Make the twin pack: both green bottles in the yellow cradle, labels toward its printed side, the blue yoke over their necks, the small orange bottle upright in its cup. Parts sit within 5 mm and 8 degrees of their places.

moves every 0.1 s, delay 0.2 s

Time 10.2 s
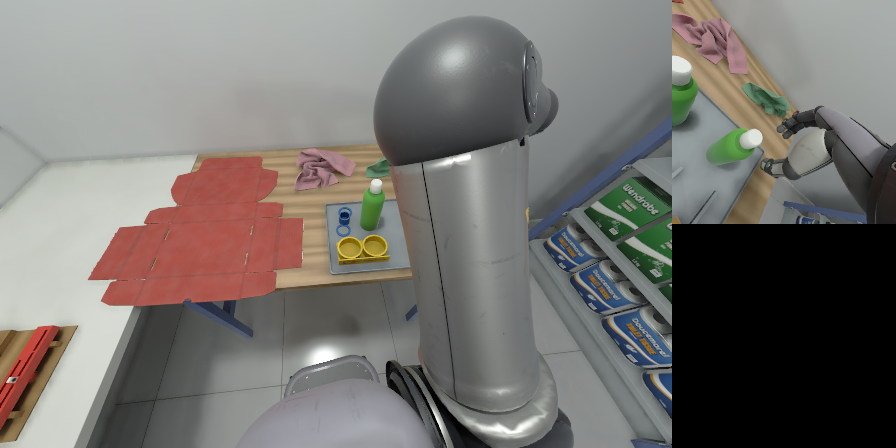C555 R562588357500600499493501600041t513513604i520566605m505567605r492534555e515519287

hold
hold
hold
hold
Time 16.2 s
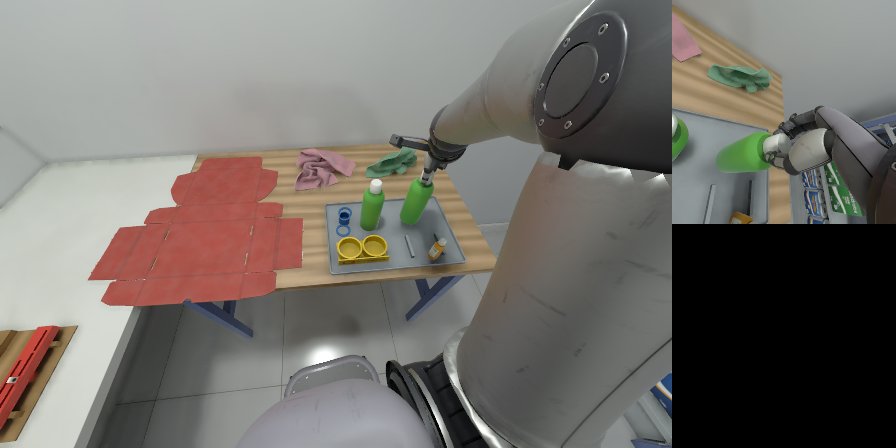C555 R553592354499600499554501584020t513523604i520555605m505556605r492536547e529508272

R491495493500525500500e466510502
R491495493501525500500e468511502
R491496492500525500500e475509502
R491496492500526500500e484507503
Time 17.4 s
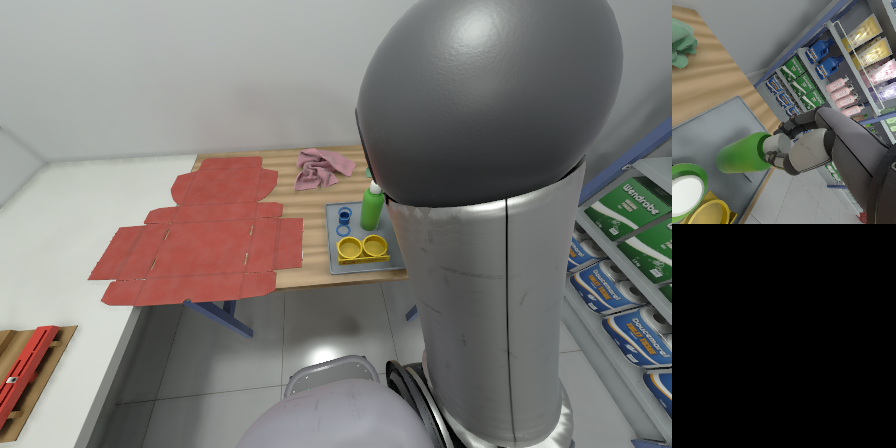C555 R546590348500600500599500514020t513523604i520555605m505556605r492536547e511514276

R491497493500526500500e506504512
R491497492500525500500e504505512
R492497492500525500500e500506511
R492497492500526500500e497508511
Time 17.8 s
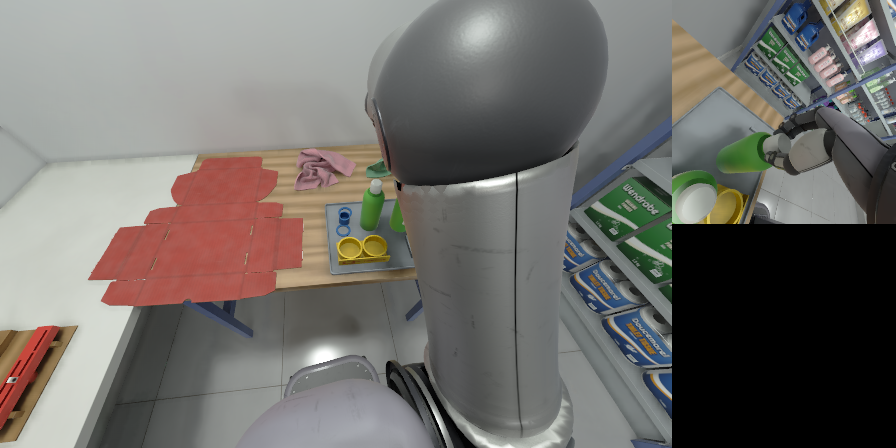C555 R543590346500600500599500485020t513523604i520555605m505556605r492536547e513514279

R491497492500526500500e496508511
R490497492500525500500e496508510
R489497491500523500500e499505507
R484496486500519500500e502500501
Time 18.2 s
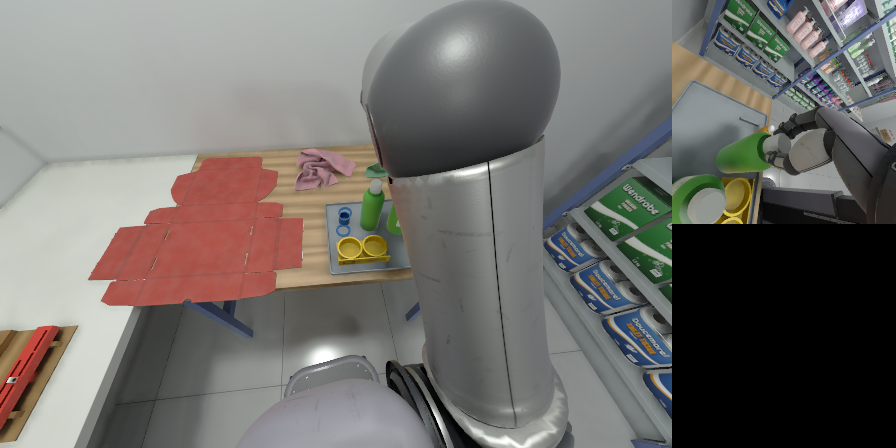C555 R541589344500600500591500458020t513523604i520555605m505556605r492536547e513517283

R475496478500512500500e501494491
R469497473500507500500e501489484
R467499471e499489482
R472501475e499492485
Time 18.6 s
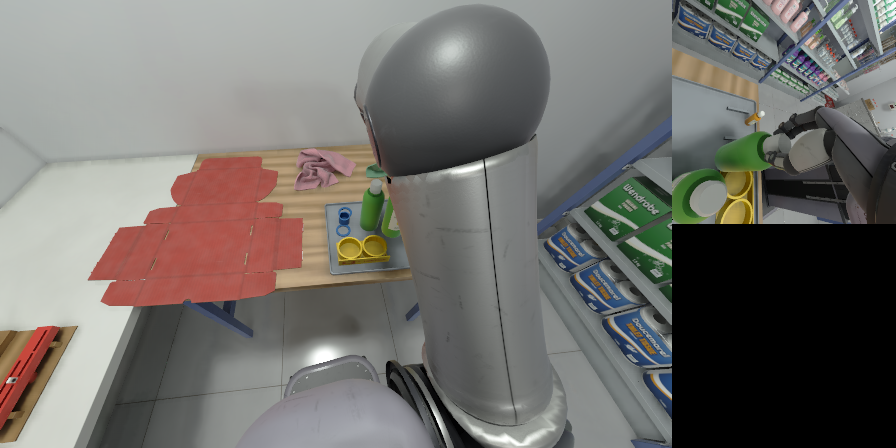C555 R535589339500600500581500441020t513523604i520555605m505556605r492536547e513517283

R479505482e500495490
R487505489e501498495
R493503494e501499499
Re501499500
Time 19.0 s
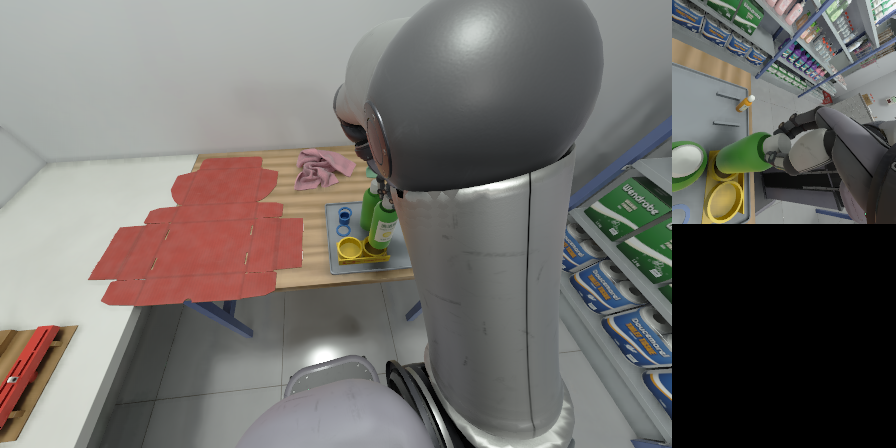C554 R527590333500600500580500440020t513523604i520555605m505556605r492536547e513514279

hold
hold
hold
hold
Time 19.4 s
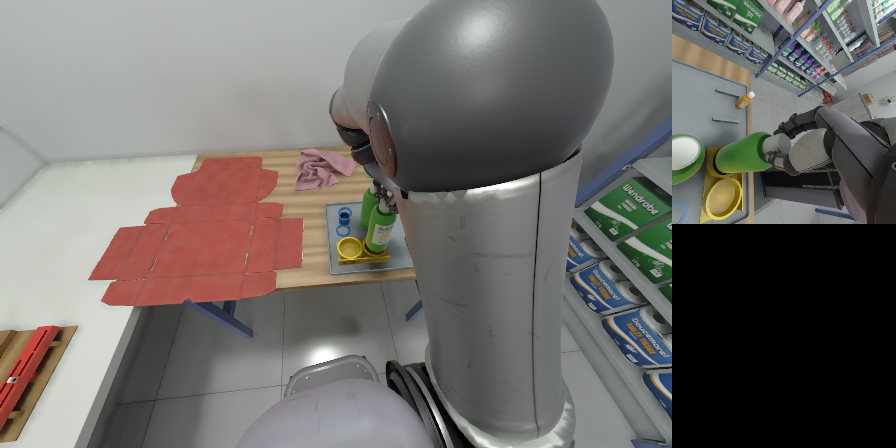C555 R526591332500600500580500440020t513523604i520555605m505556605r492536547e513514278

hold
R499499499500501500500
R499501499500505500500
R499503498501508500500
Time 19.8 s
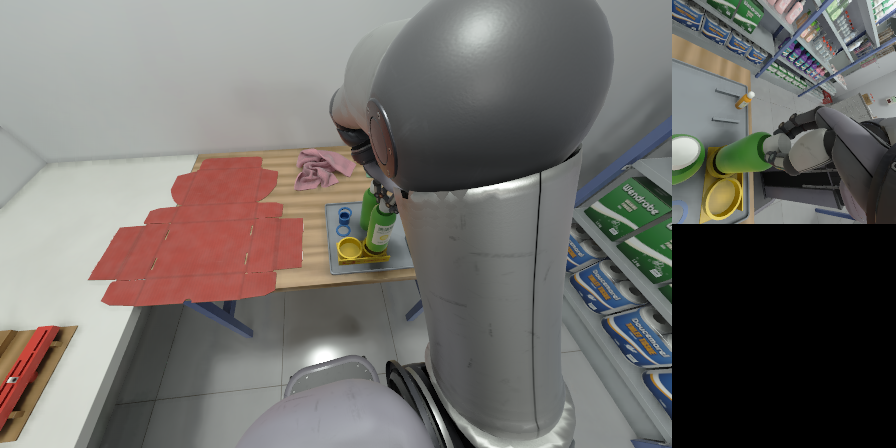C555 R526591332500600500580500440020t513523604i520555605m505556605r492536547e513514278

R499504498501511501500
R499505498501510501500t502529488i497483494m500486494
R499505498
R500505499500504500500
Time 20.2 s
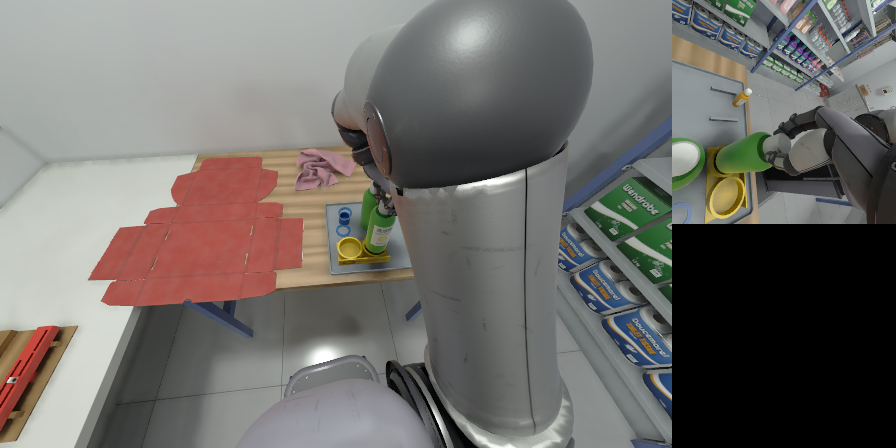C555 R525592331499600500574501433020t513523604i520555605m505556605r492536547e513515279

R499505499
R499505499
R499505499
R500505499
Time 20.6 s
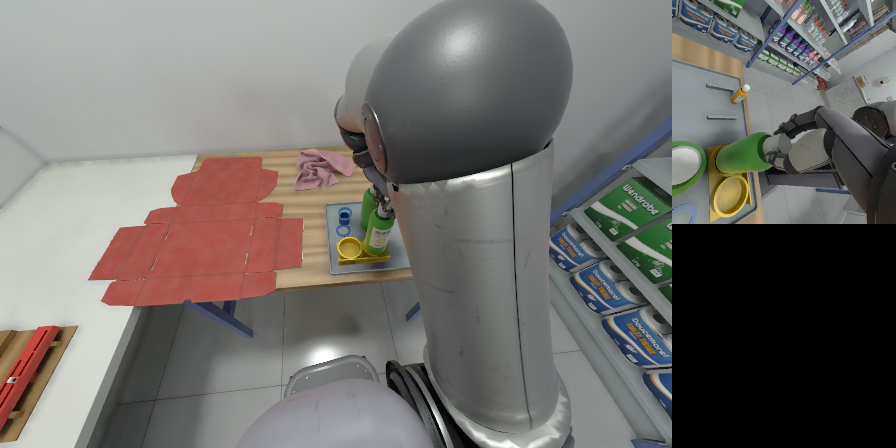C555 R525595331499600500571501429020t512523604i519555605m505556605r492536547e512516281

R500505499
R500505499
R499505499
R499505499
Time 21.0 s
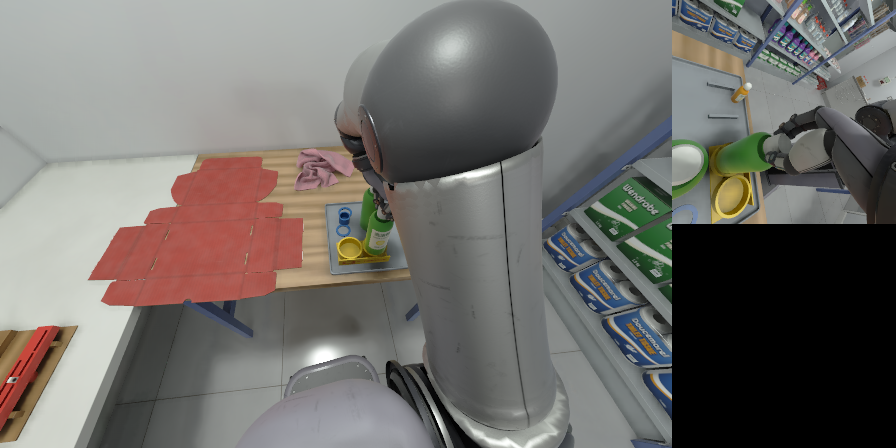C555 R525597331499600500571501429020t512523604i519555605m505556605r492536547e512516282

R499505499
R499504499
R499503499
R499502499
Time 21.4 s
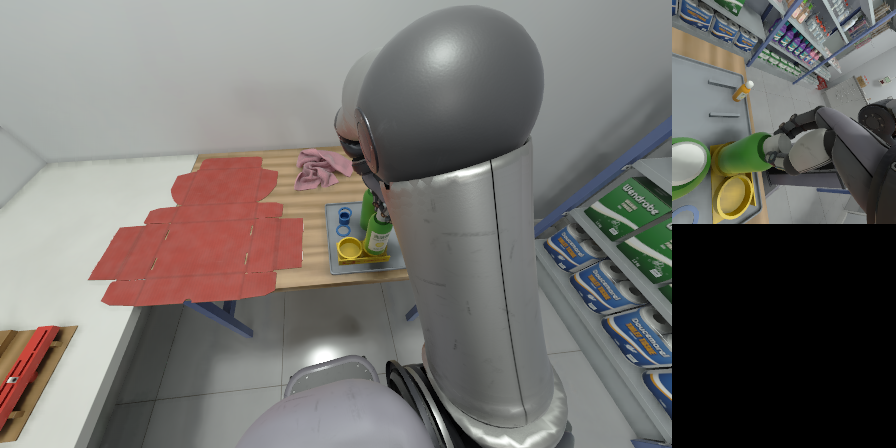C555 R525599331499600500571501429020t512523604i519555605m505556605r492536547e512517283

hold
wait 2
R500499499t501515495i499491497m500493497
R500498499t500500501i500499500m500499500
R500494499t500499500i500502500m500502500
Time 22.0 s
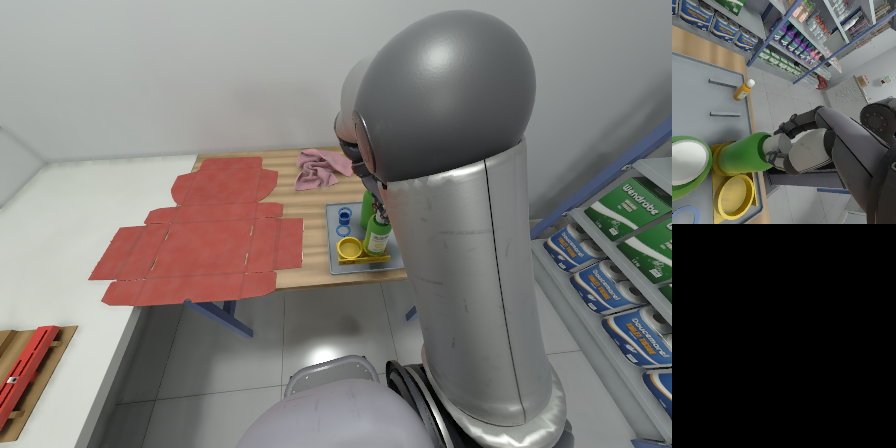C555 R525600332499600500571501430021t512522604i520555605m504556605r492536547e512518283

R500488499t500498500i500503500m500503500
R499480501t500498499i500504500m500504500
R499474505500499500500t500493499i500507500m500507500r500499502e506495494
R498475515500496500500t500492500i500508500m500507500r500499504e506499502
R498479527500493500500t500497500i500503500m501502500r500499504e506506512
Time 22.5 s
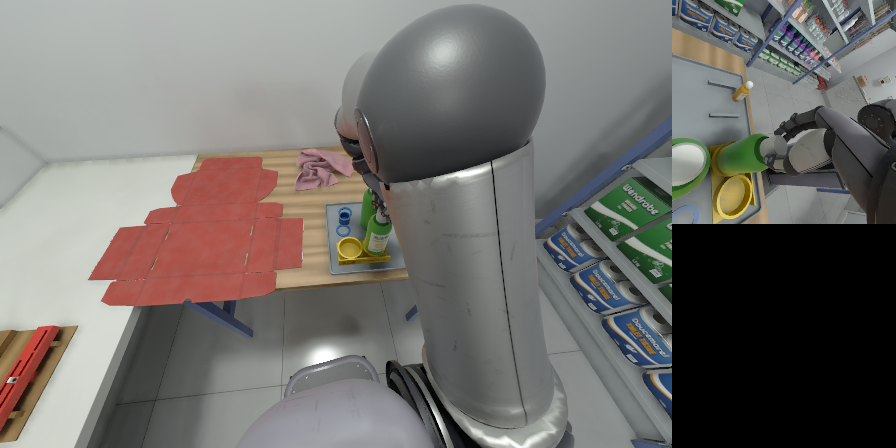C555 R525596332499600500571501429028t512519604i520559606m504560606r492536547e512516282

R497486539500490500500t500497501i500503500m501503500r500499505e504514523
R496493547500488499500t500499500r500499504e502520529
R496499546500488499500r500499504
R497504540500490499500
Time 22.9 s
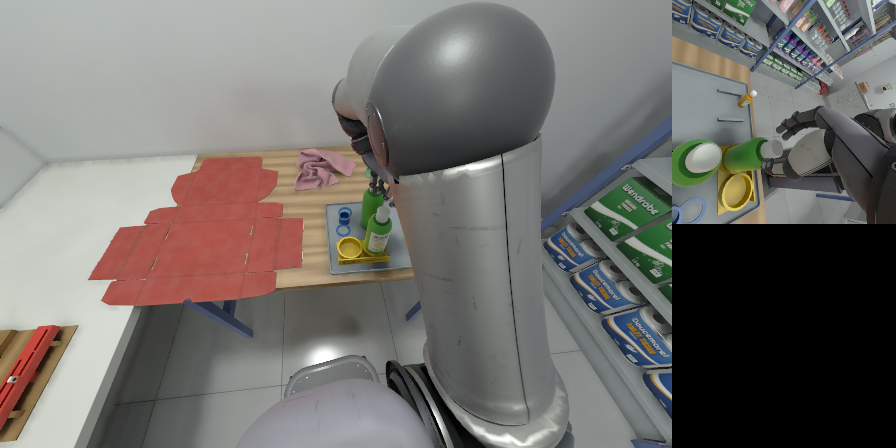C554 R525590341499600500576501435040t512513605i520565606m505565606r492534552e514519287

R498508529500493500500
R498509519501495500500
R499507510
hold
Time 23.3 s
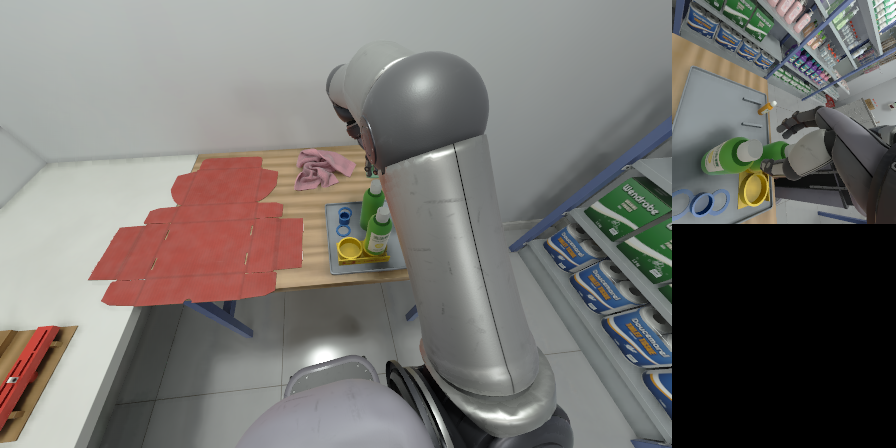C555 R524591352500600500582500443042t512512604i520566606m505567606r492534555e514525294

hold
hold
hold
R499502499500499500500
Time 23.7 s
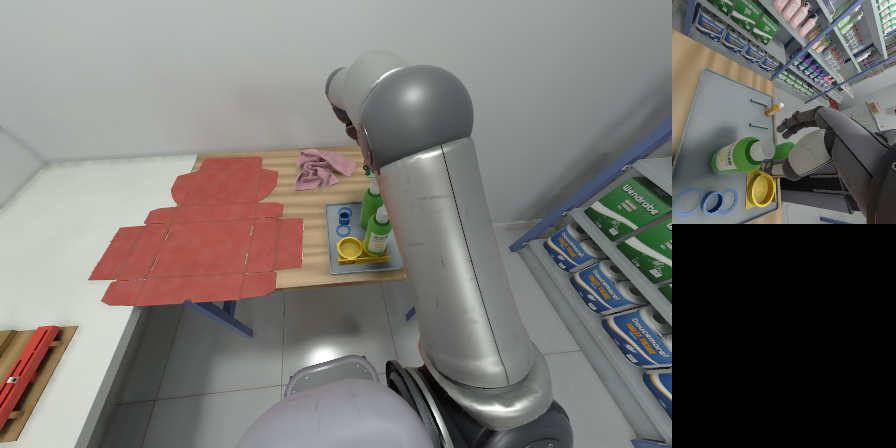C555 R524593355500600500584501445042t512512604i520566606m505567606r492534555e514527296

R499504499500497500500
R498507498500493499500
R498509498500491499500
R498512499500490499500
R499515499500492500500t500505500i500496500m500495500
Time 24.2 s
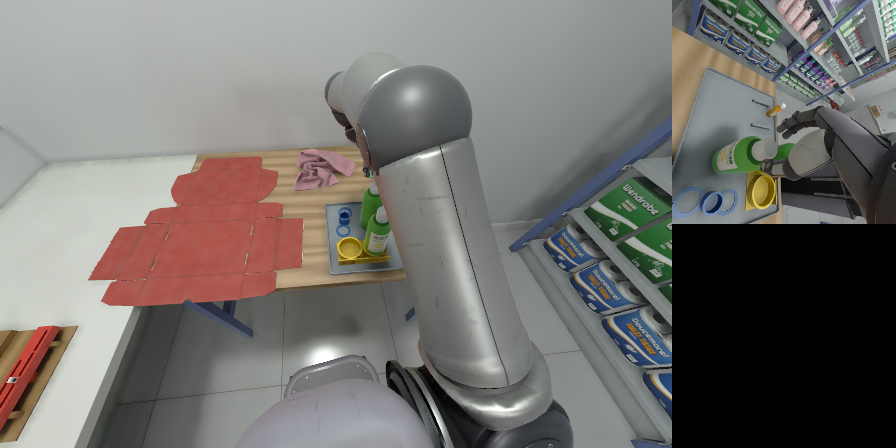C555 R524595355500600500586500449042t512512604i520566606m505567606r492534555e513527296

R500516499i500495500
R500515499t500505500i500494500m500494500
R500510499500499500500t500504500i500494500m500494500
Rt500504500i500494500m500494500
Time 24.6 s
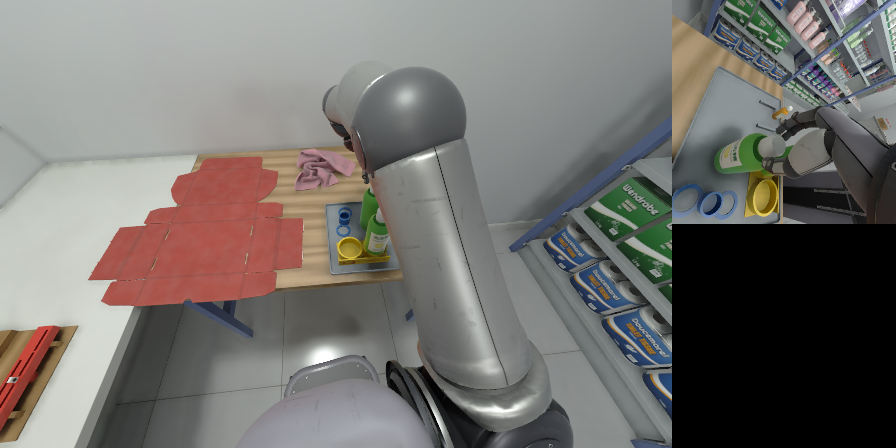C555 R524599355500600500590500456034t512516604i520563606m505563606r492534555e512527295

Rt500504500i500494500m500494500
R499500499t500504500i500499500m500494500
Rt501504499i500497499m500497499
Rt502516495i499491497m499493496r500500498
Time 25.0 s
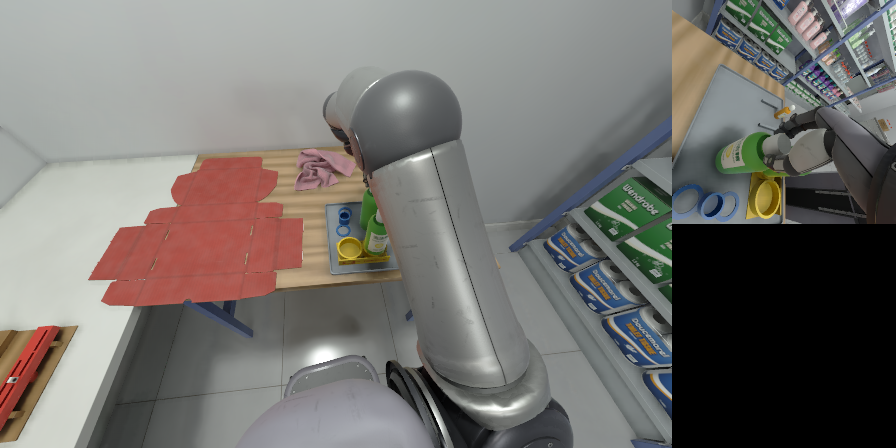C555 R524601355500600500590500456025t512519605i520557606m505556606r492534555e512528296

Rt502522493i498488496m499490495
Rr500500497
R499496499i498488496m500490496
R500490499t502521493r500500498
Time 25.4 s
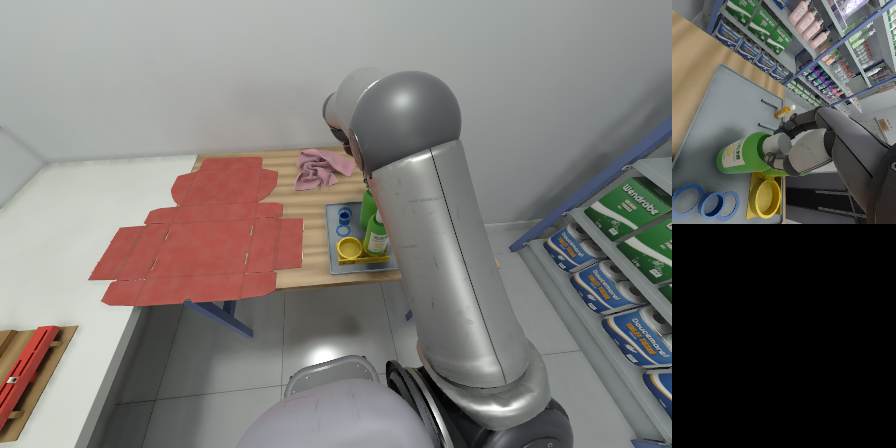C555 R524602355500600500590500456021t513521604i520556605m505555605r492534554e512528296

R499484499500498500500t502522493r500500498
R497479497500495500500t502525491i499486496m500488495r500500498
R495480495500491500500t502528489i498485495m500487494r500500498
R493482494500486500500t503529488i498484495m500486494r500500498e501486485
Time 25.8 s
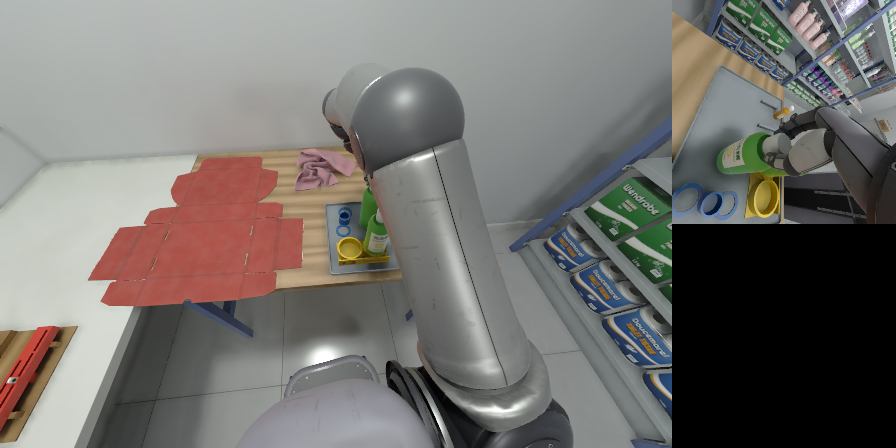C555 R524599355500600500590500457021t513521604i520556605m505555605r492534551e512527295

R493487494500481500500r500501498e501485483
R492490494500477500500e501484481
R493492493500475500500t503528489r500501499
R493493493500475500500
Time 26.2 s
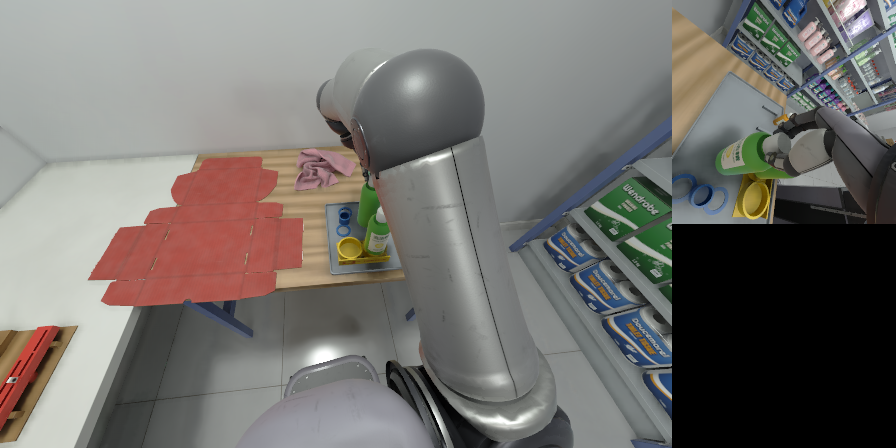C555 R522594354500600500596500472020t513522604i521555605m506555605r492534548e512523291

R493494493500475500500
R493495494501475500500r500501499
R493495494501474500500
R493495494500474500500
